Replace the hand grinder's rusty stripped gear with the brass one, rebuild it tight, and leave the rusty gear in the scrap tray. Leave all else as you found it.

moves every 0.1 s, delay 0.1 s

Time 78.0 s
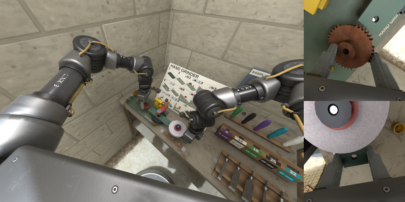C549 R551643304501600501570499572040e605546311 L488640363494599488464487408056e445543347

L506506511506500497460
R500498502 L505506511506499497460
L505506511505499497500
hold
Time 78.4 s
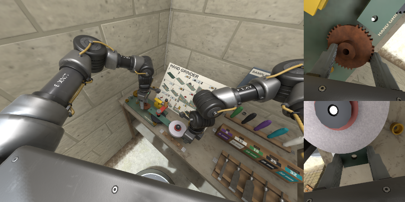C549 R551642304501600500570499572040e604546311 L488640362493599488464487407056e445543346

hold
L505506511
hold
L504504510
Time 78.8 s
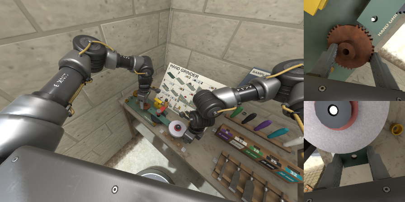C549 R551643304501600500569499572040e604546310 L488640362493599488464487407056e444543346

L504502509503500499500
L503499507501500499500
L502495506501500500500
R501499502 L503490507
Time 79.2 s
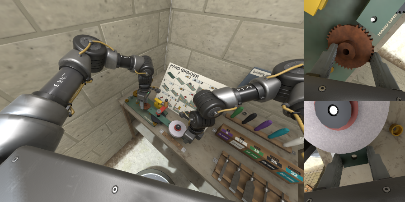C549 R551643303501600500569500572040e604546309 L487640361493599487464485408056e444542345

L504486511504500499500
R500499501500501500500 L506489515506500497500
L507497516508500496463
L506501513507500496500
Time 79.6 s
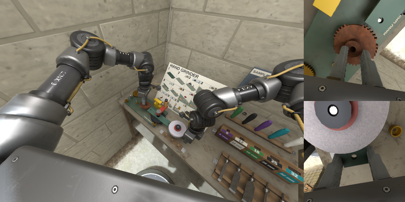C549 R551643303500600500569500573040e604546309 L489636365495600492464491407016e444540344

L503502506504500498500
hold
hold
hold
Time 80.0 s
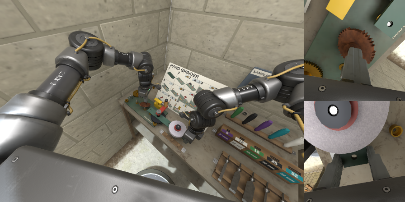C549 R551643303500600500569500573040e604546309 L490636367498600497464497407000e443540344

R500497500500500500500
hold
hold
hold
hold
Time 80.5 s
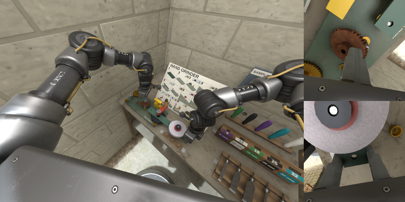C549 R551643303500600499569500573040e604546308 L490636367498600497464497407000e443540344

L500499500500494500540
L499499501500487501540
L499499502499475502540
L498499503499465503533
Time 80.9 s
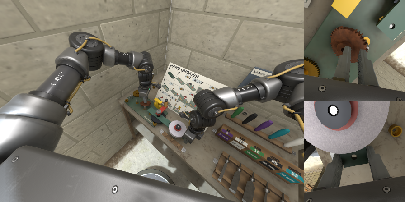C549 R551643303500600499569500573040e604546308 L490636368497600497475496403020e443540344

L499498504499458503500e505505500
L498499504499455503500e504502500
L499498504499453503500e504502500
L498498504499453503500e504501500
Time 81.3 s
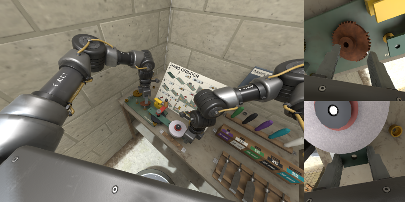C549 R551642303500600499569500573040e604546308 L489636369496600493532495405046e444542344

L498499504499453504500e504502500
L499499504499453504500e503500500
L499499504499453503500e501501500
L499498505499454503500e500499500
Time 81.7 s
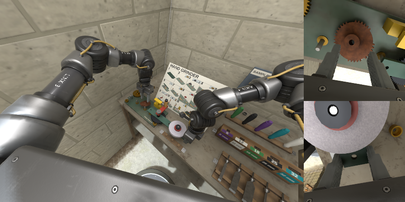C549 R551643303500600499569500573040e604546308 L489636371497599489583496444046e446543344

L498499505499455503500e499502500
L499501504499459503500
L500508501499471502500
L500515499499485501500
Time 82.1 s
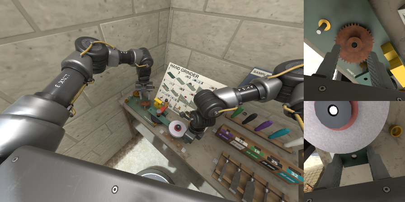C549 R551643303500600499569500573040e604546308 L489635373500599487600500499046e445544344

L500518497500495500500
L500515498
L499510498
L499506498500500500460
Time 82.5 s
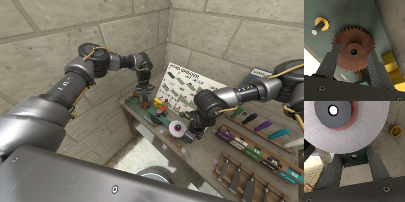C549 R551643303500600499569500573040e604546308 L489642372501599486600500508046e445549345

L500502499500500500460
L500501499500500500460
L500500500500500500466
hold
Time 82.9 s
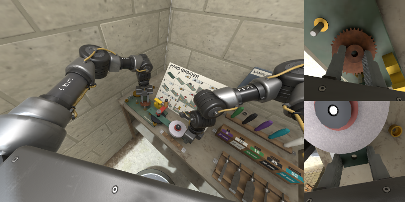C549 R551643303500600499569500573040e604546308 L489643372501599486600500508029e445550345

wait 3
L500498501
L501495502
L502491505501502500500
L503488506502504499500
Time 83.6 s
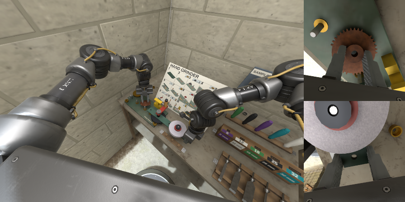C549 R551643303500600499569500573040e604546308 L489643373501599486600500508029e445550344

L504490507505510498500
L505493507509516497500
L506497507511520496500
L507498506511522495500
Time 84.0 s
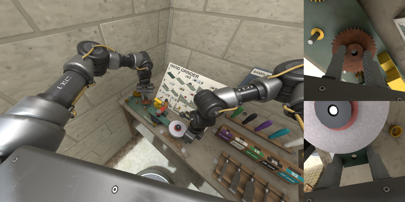C549 R551643303500600499569500573040e604546308 L491640376502600495600497491029e445547344

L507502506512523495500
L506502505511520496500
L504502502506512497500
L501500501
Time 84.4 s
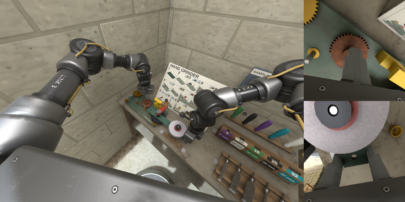C549 R551643303500600499569500573040e604546308 L494640378509599508593495463000e440545345

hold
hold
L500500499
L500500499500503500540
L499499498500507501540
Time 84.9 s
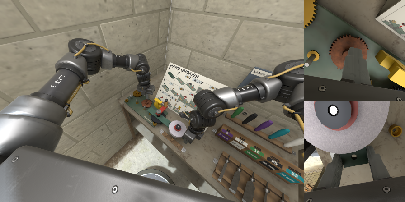C549 R551643303500600499569500573040e604546308 L494640378510599508592494462000e439545345

L498499497500515502540
L497499495499524504528
L497500494499531504500
L497500494499535505500
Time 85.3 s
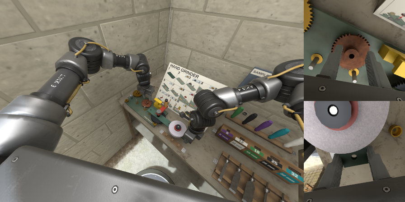C549 R551643303500600499569500573040e604546308 L493640377508599506583496445045e440544345

L496500493499536505500
L496499493498536505500
L496503495499531505500
L497511496499521503500e509506500
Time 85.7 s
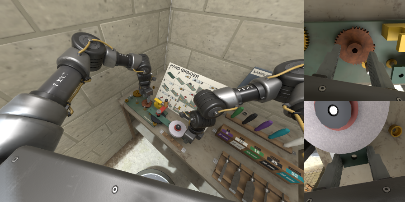C549 R551643303500600499569500573040e604546308 L492640375503600501548499412046e444540344

L498517498499511502500e505514501
L499517499e503515501
L500513499500501500500e501511501
L500509499
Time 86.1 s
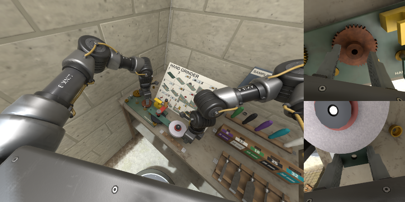C549 R551642303500600500569500573040e604545308 L491645374500600499529500404046e447543344

L500505500501500500460
L499503500501500500460
L500500500500500500460
L500499499500500500464
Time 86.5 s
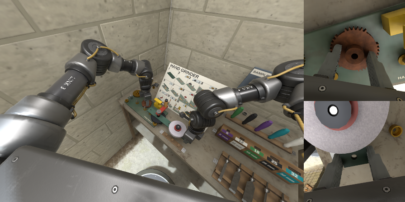C549 R551643303500600499569500573040e604546308 L491648374500600500529500404036e447546344

L500499499
hold
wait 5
L500497501
L501494503500501500500
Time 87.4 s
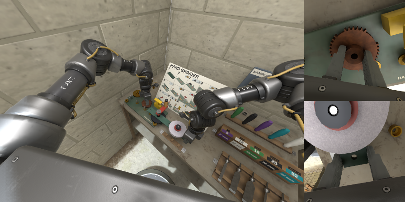C549 R551643303500600499569500573040e604546308 L491649374500600500529500404029e447546344

L505491506500504500500
L508490509500508500500
L513491513500514500500e517502498
L515495515500517500500e521506498
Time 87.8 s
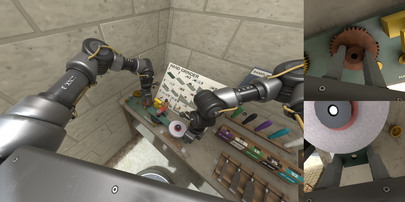C549 R551643303500600499569500573040e604546308 L493647376500600500524500403029e450545344

L513501511500515500500
L508505507501510500500
L504506503
L500504501
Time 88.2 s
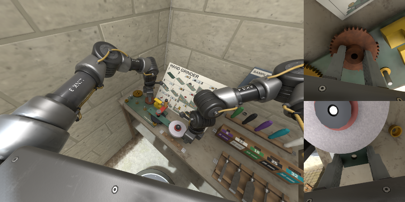C549 R551643303500600499568501573040e604546308 L498647381500600500505500400029e457548343

hold
L499501499500500499517
hold
hold
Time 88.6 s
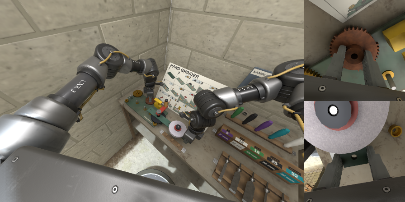C549 R551643303500600499569500573040e604546308 L498648381500600500504500400029e458549343

hold
hold
hold
L500494499
L500488499
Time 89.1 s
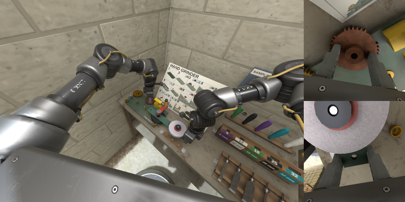C549 R551643303500600499569500573040e604546308 L498648381501600500504500400046e457549343

L499479501500501500500
L495474503500503501500
L486475510500506501500
L476482518500510500500e489492501
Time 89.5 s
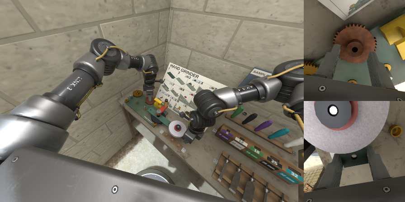C549 R551643303500600499569500573040e604546308 L497642382500600500502500400046e456544343

L467489525500514500500e487503502
L463492529500516500500e489506502
L463494528500516500500e492508501
L466494525500514500500e496508500
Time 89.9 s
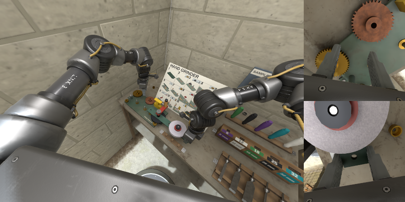C549 R551643303500600499569500573040e604546308 L486636391500600500485500401046e452543343

L475496518500511500500
L484496513500507501500
L492499506
L498499502501501500500
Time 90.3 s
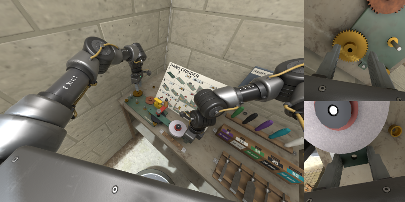C549 R551642303500600499569500573040e604545308 L475634399500600499470499405046e451544344

hold
hold
hold
L498506501
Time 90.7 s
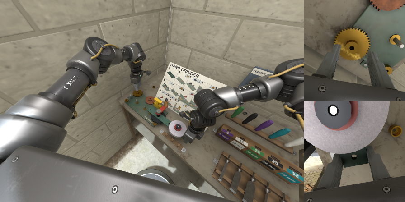C549 R551642303500600499569500573040e604545308 L475633400500600500469500405046e450544344

L495514502
L492523503
L491527504
L494526502
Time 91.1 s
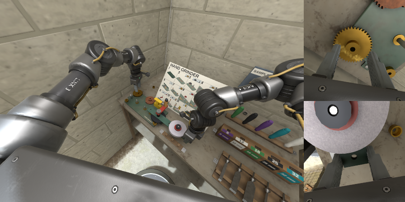C549 R551642303500600499569500573040e604545308 L473638400500600500469500405046e451548344

L497519501
L499511500500500500500
L500507499
L500503500
